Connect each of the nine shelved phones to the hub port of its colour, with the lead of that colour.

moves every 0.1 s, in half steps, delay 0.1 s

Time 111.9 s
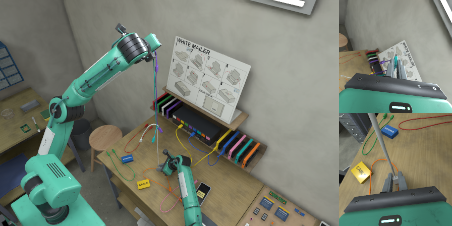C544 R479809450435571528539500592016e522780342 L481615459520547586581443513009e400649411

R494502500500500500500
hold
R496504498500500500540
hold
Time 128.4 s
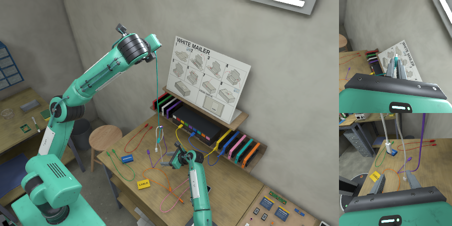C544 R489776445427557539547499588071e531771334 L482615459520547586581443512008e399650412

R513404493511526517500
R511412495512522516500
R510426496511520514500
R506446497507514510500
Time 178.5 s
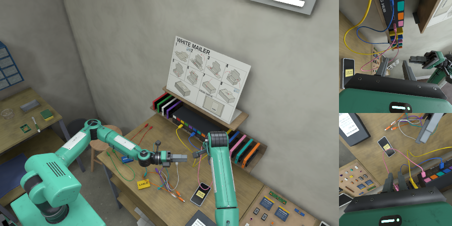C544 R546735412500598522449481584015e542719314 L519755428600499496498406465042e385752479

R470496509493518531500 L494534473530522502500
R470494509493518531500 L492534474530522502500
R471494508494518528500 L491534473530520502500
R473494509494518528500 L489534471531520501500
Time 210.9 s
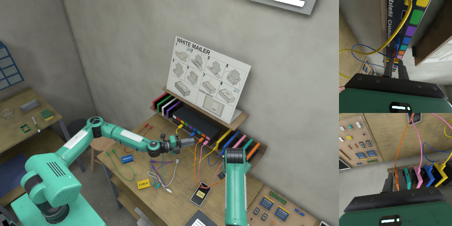C544 R579741404532588534427500569015e544722299 L527749452597500522500400500016e389745478

R449482455498510513500 L440488454493500507500
R456490470498516518500 L453506462485498514500
R465494483499520525500 L468522472480496519500
R469496491499520528500 L479534478477496522500
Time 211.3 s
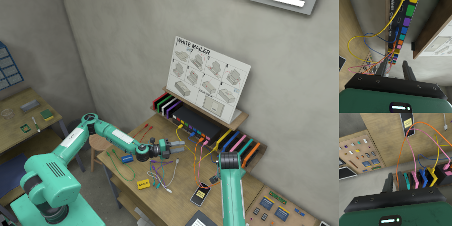C544 R568737395527591532433494574015e543721291 L515747442597507523506400507042e383741481

R471496492498522530500 L484544483474496525500
R469494493499524531500 L484546483472496526500e506482500
R469494493501522530500 L484544483474496525500e506484500
R469496493499522528500 L484546483474496525500e507488499
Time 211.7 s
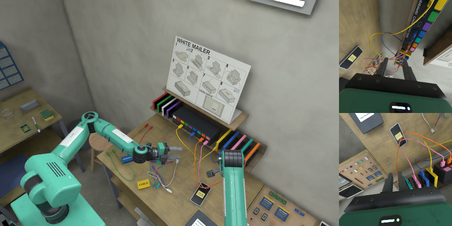C544 R562736393511595528450481584015e543720293 L511756438593529522523406526042e385738480

R470496495498522530500 L482546481472496526500
R470494495498522530500 L482544481472496526500
R470494495499522528500 L482544481474496525500
R469494493499524528500 L482544481474496525500
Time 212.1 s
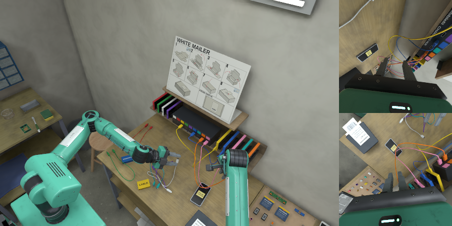C544 R555735392494596527470472591015e543721294 L508767434584551517539420546042e386736480

R469494493498524530536 L482542481474496525500
R470492495499522531500 L482542481474496525500
R470492498501522530500 L481544480471496525500
R469492496499522528500e499504487 L481544480471496525500
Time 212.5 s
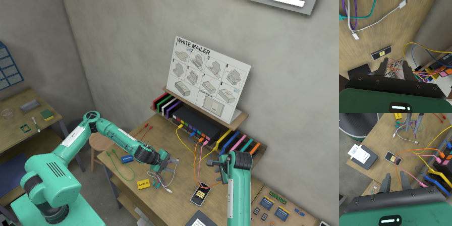C544 R549734390477593529494469595038e544723293 L504777429573568507551440562042e388737479

R470492495498522530500 L481542480472496526500
R470492495499524531500 L479542478472496526500
R472492496499524528500 L481542480474496525500
R472492496499522528500 L481540480474496525500e507516496
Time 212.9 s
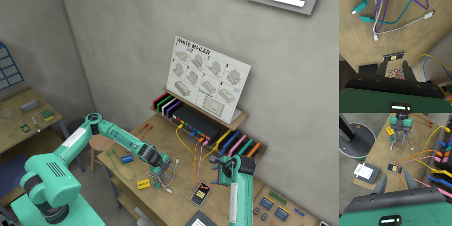C544 R543733390462586534518471594051e543724289 L500787425558581493558466574042e390740478

R470490498501522530500 L481540480475498523500
R472490496499522528500 L484540483478498521500
R475492496498520527500 L486542485481498518500
R477492499499516523500 L490538490488498511500
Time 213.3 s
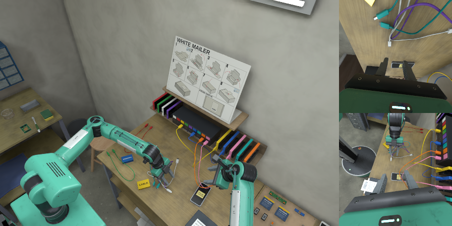C544 R538732389451577541540478589051e543727284 L497797420543588478560491580042e391745477

R482494498501514518500 L493532496494498505500
R487494498501508510500 L494520497
R494496500500502503500
hold
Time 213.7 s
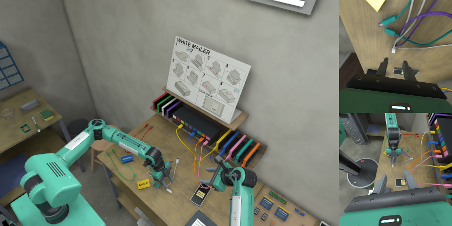C544 R534731388445570546552485584051e542729281 L495804419538588473559500581042e392750476

hold
L497500500500500500477
L496512496500498500500
L493526493499496499500
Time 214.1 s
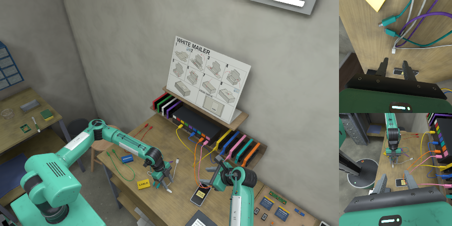C544 R534731389445569546552485584051e542729281 L495804419538588473559500581041e392750476

L493536490499496499500
L495542491500496500500e502518496
L495536494
L497524500
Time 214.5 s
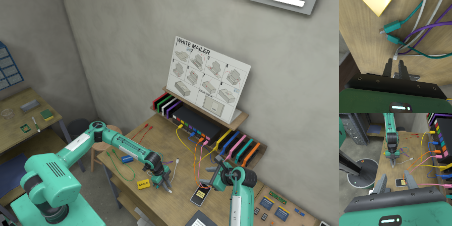C544 R534731389445570546552485584051e542729281 L495812417539588473557500582019e392754476

L497512500
hold
hold
L497500500500500500481
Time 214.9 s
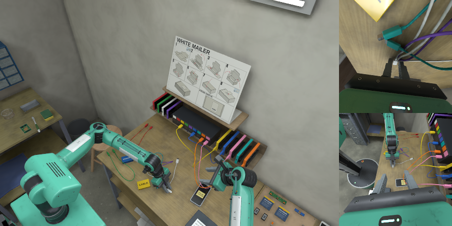C544 R534731389445570546552485584051e542729281 L494816417539588474556500583019e392755475

hold
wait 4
L499498501
L499492501
L499484501
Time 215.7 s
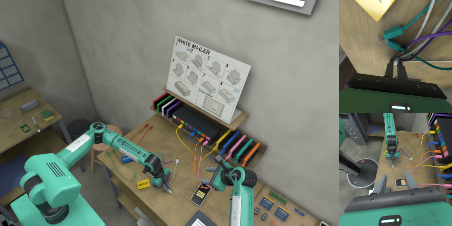C544 R534731389445569546552485584051e542729281 L494816416539588473557500583012e391755475

L499470499
L499462499
L497474500
hold
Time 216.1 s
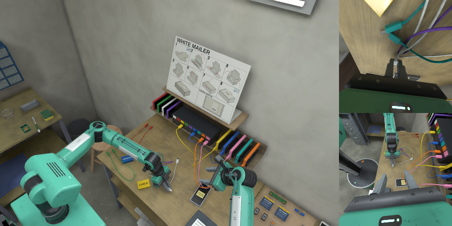C544 R534731389445569546552485584051e542729281 L495810417539588474556500583012e392753476

hold
L497488500
L497474500499498499500
L497454500494496500500
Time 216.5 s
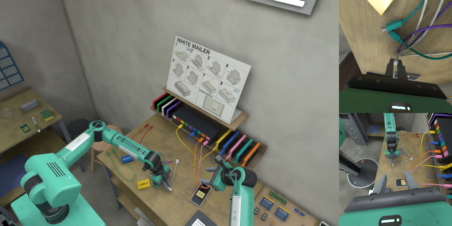C544 R534731389445569546552485584051e542729281 L494809417539588473556500583012e391752476

L499438501489492500500
L498424504482488498500e483478511
L498414507475486496500e480480511
L500406508472482496500e477486511
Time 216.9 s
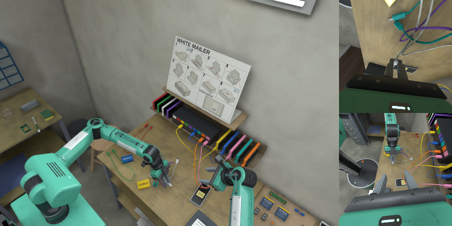C544 R534731389445569546552485584051e542729281 L495796417541586469551507586012e389748478

L501406507470480495500e474490511
L501408507470480495500e476492509
L500408508469480496500e477496508
L500408508468480495500e477494508
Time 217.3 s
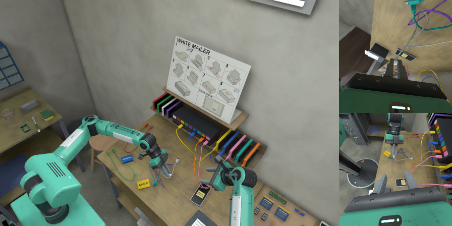C544 R534730389445569546552485584051e542729281 L495775419549576457538525589012e383745480

L501406510468480495500e481490507
L500406511469480496500e487492504
L501408510469480496500e487494504
L501408510468480495500e487490504
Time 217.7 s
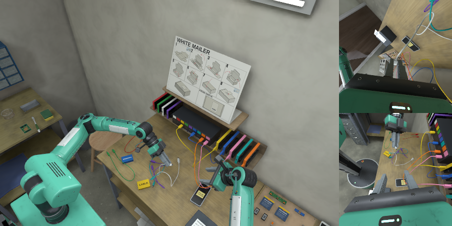C544 R534730389445569546552485584051e542729281 L496755422559563449526545585012e379742482

L500408511469480496500e486484505
L500408511469480496500
L500404511469480493500
L500406511470480495500
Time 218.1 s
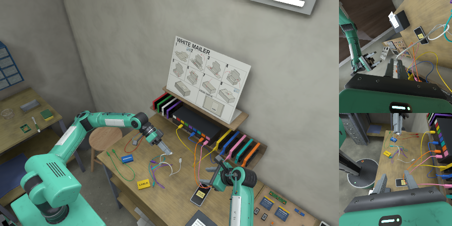C544 R534731389445570546552485584051e542729281 L497735424569548446514565575012e376739483

L500406511469480496500e496476501
L501406513468480495500e493472504
L500408514469480496500
L498410513472482496500
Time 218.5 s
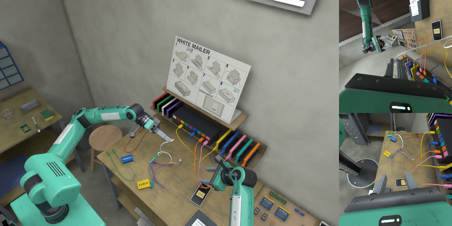C544 R534730389445569546552485584051e542729281 L498714427579533448506581559012e374733483

L500414511476484495500
L498424507480488497500
L498432504487492498500e503468497
L497440503493494498500
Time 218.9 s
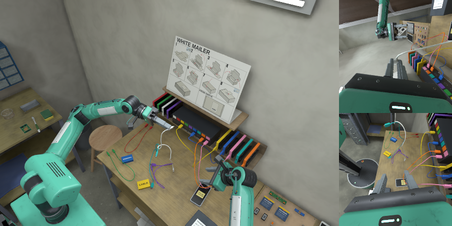C544 R534731389445570546552485584051e542729281 L498695430585522452501590543012e373726483

L496444498499498499500
L496438498
L497426500
L497414500e520452486
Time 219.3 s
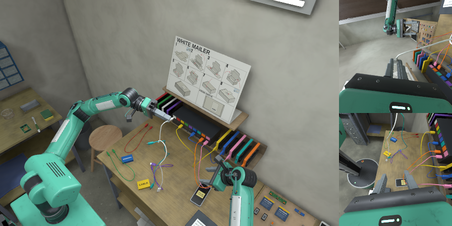C544 R534731389445570546552485584051e542729281 L498682430586520454501591541012e375719482

L496404498
L496396498
R494498500 L496392498
R489500505500502503500 L496390498e529436470
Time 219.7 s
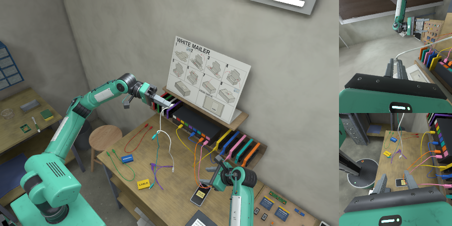C544 R534731389445570546552485584051e542729281 L498661431586520454501591541012e380707478

R476504512501506507500 L496390498e525434465
R455508526501510513500 L496390498e528434460
R441512537500514517500 L496392498e531434454
R429514545498516521500 L494398500
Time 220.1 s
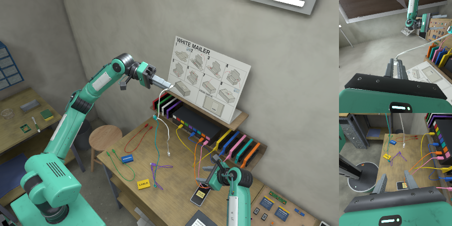C544 R529732392443566549556488582051e542730281 L498637430586520453501591541012e386692470

R427514547499518523500 L494406500
R438512539501514518500e504510513 L494424500
R457508527501510513500e503504511 L496446498
R476504515 L496472498
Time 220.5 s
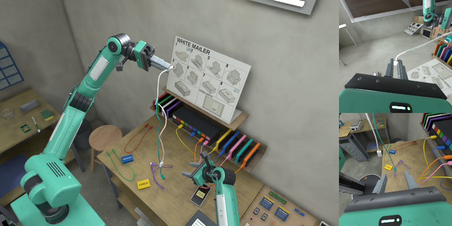C544 R515735402440558555567498575051e543733283 L498617430586520453501591541012e392678460

R490502504500502503500
R497498500
hold
L494498500
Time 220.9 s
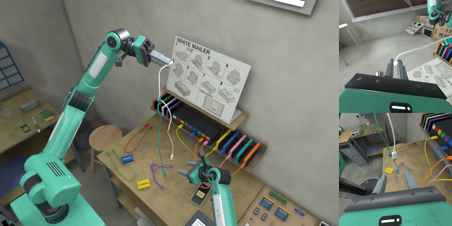C544 R512736403439556557569500573051e543733284 L498614430586520454501591541012e393676458

hold
hold
L493498501
hold
